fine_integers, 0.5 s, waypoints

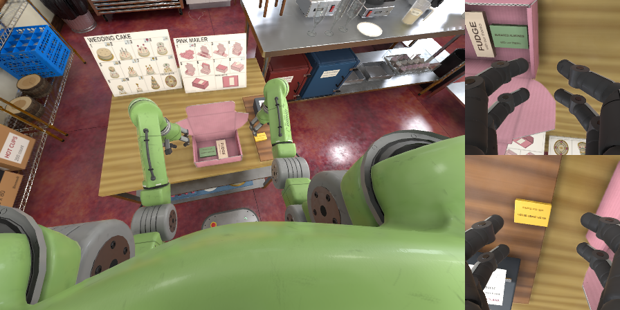R 533 -237 910, 0 1 -100, -21 98 1, 79, tips 18 -48 147, 18 48 147, -18 48 147, -18 -47 147. L 490 165 981, 17 -11 -98, 4 99 -10, 29, tips 18 22 147, 18 -22 147, -18 -22 147, -18 22 147. Base. Camera 115 11 1600, 40 -9 -91, -19 -98 2
53252,-23743,91042,-3385,31208,230,7932,1850,-4764,14666,1842,4768,14676,-1842,4753,14678,-1842,-4739,14669,49019,16468,98144,441,29628,-1575,2863,1809,2223,14651,1842,-2241,14678,-1842,-2232,14665,-1842,2186,14664,0,0,0

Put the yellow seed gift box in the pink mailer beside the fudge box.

54994,-25328,84544,-488,31354,79,7975,1849,-4713,14665,1842,4804,14675,-1842,4844,14669,-1842,-4771,14669,48961,16507,98161,442,29626,-1577,2879,1804,2220,14655,1842,-2219,14614,-1842,-2219,14629,-1842,2204,14652,2,6,-2
